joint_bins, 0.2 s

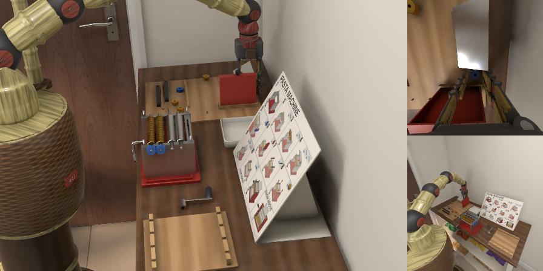R joints -53 65 6 51 0 58 114, 518 646 52, 0 0 -100, 88 48 0, 40. Torso joints 278. Base. Camera 1177 -1131 1026, -37 77 -52, 91 40 -5

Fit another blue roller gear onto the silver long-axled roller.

128 131 129 127 128 125 128 77 128 128 128 128
